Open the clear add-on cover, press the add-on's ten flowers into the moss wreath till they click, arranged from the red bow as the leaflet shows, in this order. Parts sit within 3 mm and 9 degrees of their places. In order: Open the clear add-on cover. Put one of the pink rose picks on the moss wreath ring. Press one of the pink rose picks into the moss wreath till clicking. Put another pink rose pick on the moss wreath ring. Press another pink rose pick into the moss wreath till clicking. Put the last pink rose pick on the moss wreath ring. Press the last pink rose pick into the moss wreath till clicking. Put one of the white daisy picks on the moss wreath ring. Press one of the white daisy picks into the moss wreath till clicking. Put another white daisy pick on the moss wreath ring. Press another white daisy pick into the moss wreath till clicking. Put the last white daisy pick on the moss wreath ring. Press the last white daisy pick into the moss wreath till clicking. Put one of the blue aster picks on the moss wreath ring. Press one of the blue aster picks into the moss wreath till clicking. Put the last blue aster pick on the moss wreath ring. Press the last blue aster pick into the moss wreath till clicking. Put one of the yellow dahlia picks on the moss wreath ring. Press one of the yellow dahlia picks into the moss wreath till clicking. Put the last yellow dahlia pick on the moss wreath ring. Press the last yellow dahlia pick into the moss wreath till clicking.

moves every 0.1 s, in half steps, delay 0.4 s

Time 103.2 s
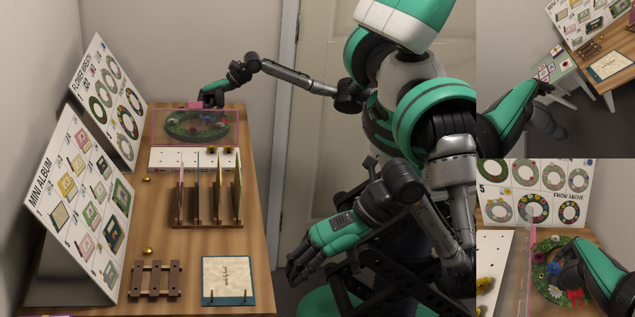C530 R490712674482590460409500542016t515524624i515565625m507545563r490543556l478542551e602696686 L548675458500600501599500510096t515512623i521394624m504394625r487393622l472396602e623690474

R501500487
R503500488
R502500490
R502502490
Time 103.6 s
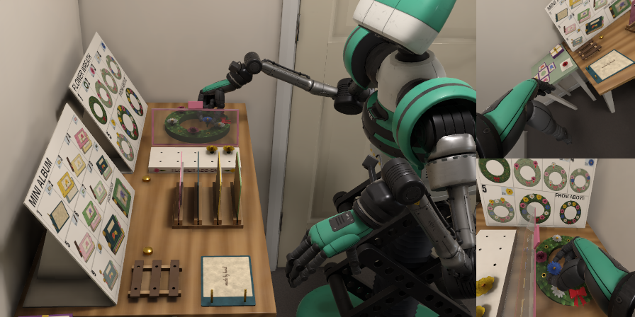C530 R490712672482590460409500542016t515524624i515565625m507545563r490543556l478542551e602697685 L548675458500600501599500510096t515512623i521394624m504394625r487393622l472396602e623690474

R501502487
R501500487
R501500487
R502502490
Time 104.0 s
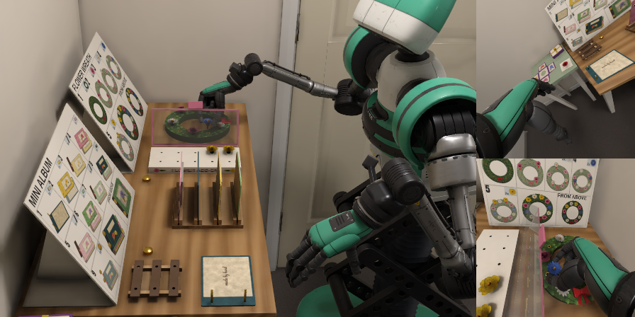C530 R491712669482590460409500542016t515524624i515565625m507545563r490543556l478542551e602697685 L548675458500600501599500510096t515512623i521394624m504394625r487393622l472396602e623690474

R500504494
R500506500
R499508502
R502508501
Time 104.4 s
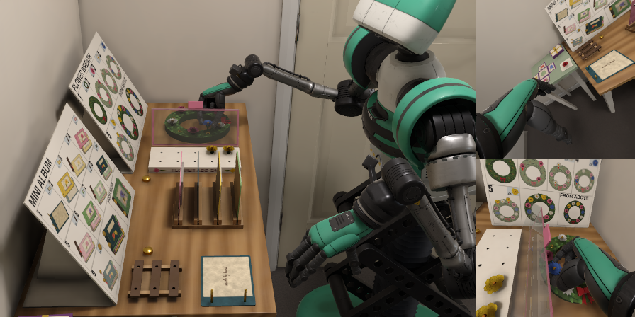C530 R491713667482590460409500542016t515524624i515565625m507545563r490543556l478542551e602698684 L548675458500600501599500510096t515512623i521394624m504394625r487393622l472396602e623690474

R500508500
R500508500
R500510500
R502512501
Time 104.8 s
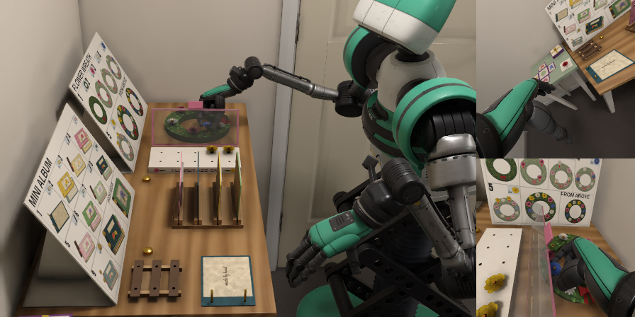C530 R491714667482590460409500542016t515524624i515565625m507545563r490543556l478542551e602698684 L548675458500600501599500510096t515512623i521394624m504394625r487393622l472396602e623690474

R500516500
R500512500
hold
hold
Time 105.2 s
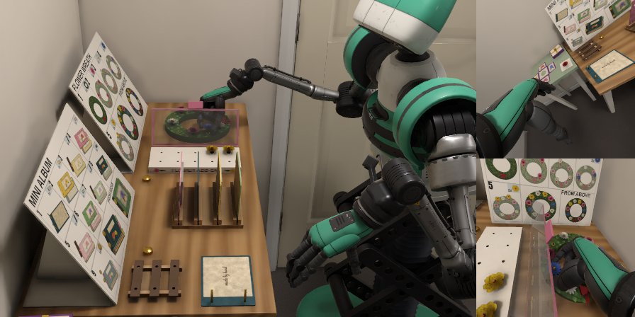C530 R491715667482590460409500541016t516524625i515565625m507545563r490543556l478542551e603698683 L548675458500600501599500510096t515512623i521394624m504394625r487393622l472396602e623690474

hold
R500498500t500506499i501495499
R500496500t500499500i500499500
R500494500i500501500
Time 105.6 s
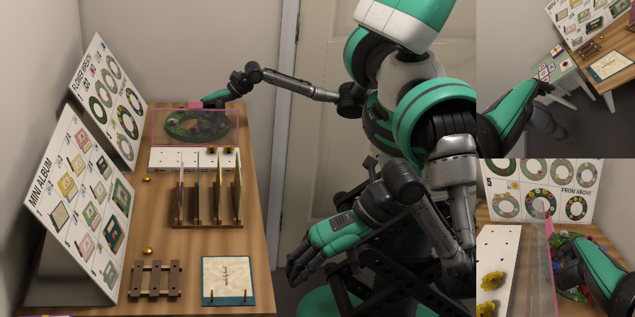C530 R491717667482590460409500542016t516524625i515565625m507545563r490543556l478542551e604699683 L548675458500600501599500510096t515512623i521394624m504394625r487393622l472396602e623690474

R500494500t500498500i500501500
R500486500t500498500i500502500
R499478502t500497500i500503500
R493476506t500494500i500508500m500499504r500499504l500499503
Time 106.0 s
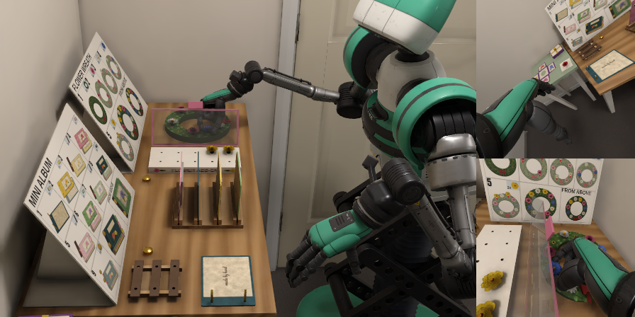C530 R491717667482590460409500542018t516523625i515566626m507545563r490543556l478542551e604699683 L548675458500600501599500510096t515512623i521394624m504394625r487393622l472396602e623690474

R485482511t500497500m500499506
R476490516r500498507l501498506
R471498518m499500506l500499503
R477506514m499500505r500501503l500500503
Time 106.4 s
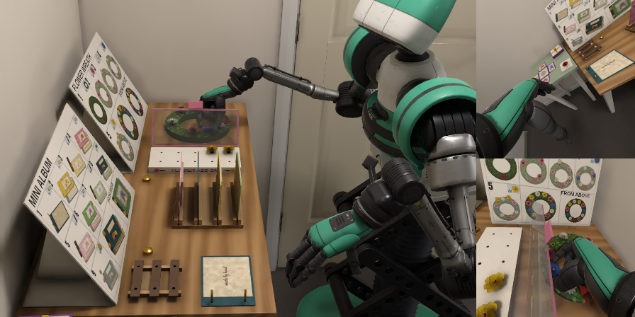C530 R491714667482590460409500542022t516520625i515569626m507545563r490543556l478542551e603698683 L548675458500600501599500510096t515512623i521394624m504394625r487393622l472396602e623690474

R485514509m499499505r500500502l500500502
R494518504r500500502
R499522502t499501500m500500501
R500528500t498503500l501500501
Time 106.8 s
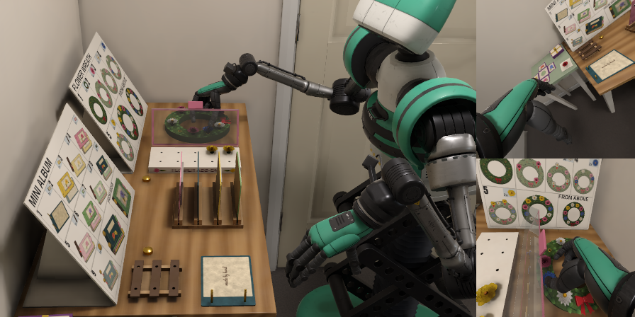C530 R486713670482590460409500542027t515518625i515575626m506544571r490541563l478540556e598697685 L548675458500600501599500510096t515512623i521394624m504394625r487393622l472396602e623690474

R499530497t496503500r500499501
hold
Rt493504500l500499501
Rt493505500
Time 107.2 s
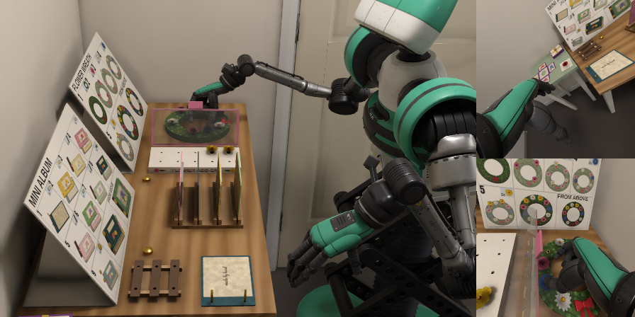C530 R485714671482590460409500542029t519516625i515576626m506543574r490541565l478540558e597697685 L548675458499600501599500510096t515512623i521394624m504394625r487393622l472396602e623690474

Rt492505499
Rt491506499
R498506499504498502500t491500499i500505500
R499468502504492502500t490499500
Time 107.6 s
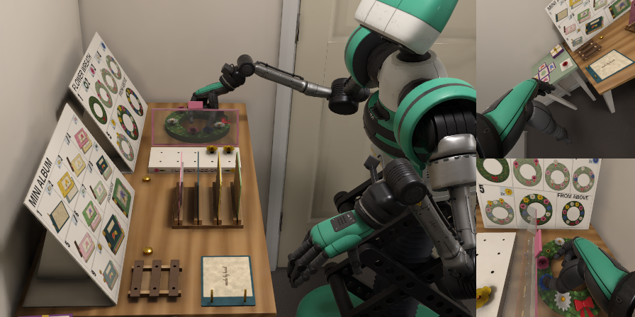C530 R485714671482590459409501541029t519516625i515576626m506544574r490540566l479539559e597697685 L548675458499600501599500510096t515512623i521394624m504394625r487393622l472396602e623690474

R501432503505484504500t490497500
R504406500508474506500t499497500
R512408492512466503500t505497500
R513414484514462504500
R517430475514462504500t504499500
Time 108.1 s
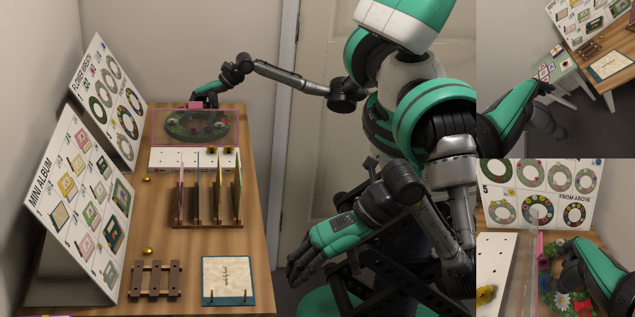C530 R485710671484590460408501538031t510516624i515580626m506544574r490540566l478539560e596696685 L548676458500600501599500510096t515512623i521394624m504394625r487393622l472396602e623690474

R524444464512464503500
R530460454513464501500
R533478447513464501500
R535498443512462503500
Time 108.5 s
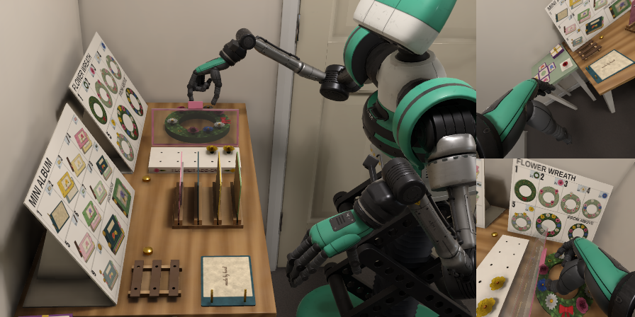C530 R487693669491593464401496516034t514513624i515581626m506544574r490540566l478539560e592688692 L548675458500600501599500510096t515512623i521394624m504394625r487393622l472396602e623690474

R533510442512462503500
R533522442513464501500
R530528443513464501500
R530538445510464502500
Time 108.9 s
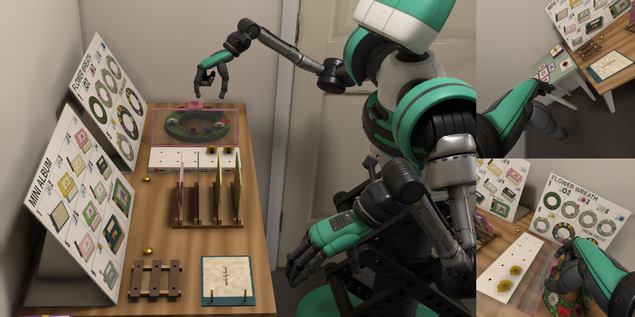C530 R493686660498596472401495490034t515513624i515581626m506544574r490540566l478539560e589684695 L548675458500600501599500510096t515512623i521394624m504394625r487393622l472396602e623690474

R529544447510464502500
R528554449512464503500
R524562454512464503500
R519566465510468502500
